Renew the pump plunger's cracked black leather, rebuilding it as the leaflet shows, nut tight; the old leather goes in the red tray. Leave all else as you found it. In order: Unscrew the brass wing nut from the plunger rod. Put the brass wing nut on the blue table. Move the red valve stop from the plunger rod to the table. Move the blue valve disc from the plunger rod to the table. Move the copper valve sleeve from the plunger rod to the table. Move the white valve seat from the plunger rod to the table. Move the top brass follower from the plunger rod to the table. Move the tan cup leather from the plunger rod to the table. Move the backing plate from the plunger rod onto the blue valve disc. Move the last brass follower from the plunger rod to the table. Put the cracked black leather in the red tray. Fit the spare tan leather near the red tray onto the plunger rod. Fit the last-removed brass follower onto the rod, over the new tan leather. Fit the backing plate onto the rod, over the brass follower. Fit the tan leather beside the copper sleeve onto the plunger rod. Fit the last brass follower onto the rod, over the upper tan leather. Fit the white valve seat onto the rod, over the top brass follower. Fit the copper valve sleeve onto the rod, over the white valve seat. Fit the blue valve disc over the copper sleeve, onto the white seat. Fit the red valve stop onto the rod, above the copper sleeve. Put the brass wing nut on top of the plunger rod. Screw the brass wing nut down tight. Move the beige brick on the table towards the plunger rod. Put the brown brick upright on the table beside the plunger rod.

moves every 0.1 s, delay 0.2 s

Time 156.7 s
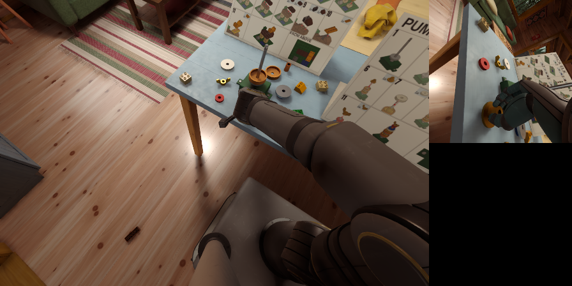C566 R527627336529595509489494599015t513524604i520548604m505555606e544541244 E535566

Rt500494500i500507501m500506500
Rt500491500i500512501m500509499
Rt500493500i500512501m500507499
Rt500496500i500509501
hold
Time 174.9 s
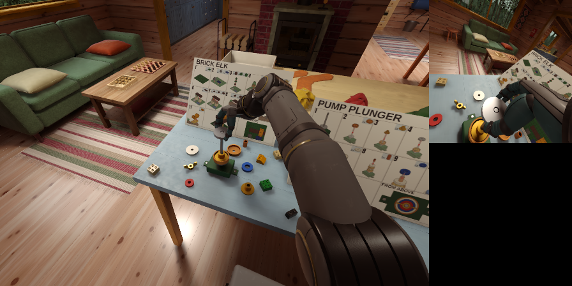C544 R508595361471595489465500594046t512508605i520567605m505567605e537554265 E522544

R501504500
R501509500
R501519500
R502527500
R502533500
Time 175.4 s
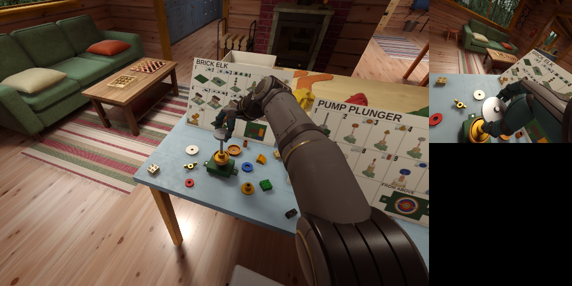C544 R508597361471595489465500594046t512508605i520567605m505567605e537554265 E522544

R501536500e495502502
R501535500
R501532500
R501524499
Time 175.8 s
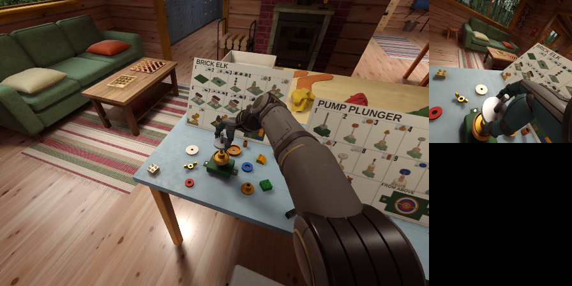C544 R508608362471595489465500594046t512508605i520567605m505567605e537554265 E522544

R501517499
R501509500t502511499
hold
R501500500
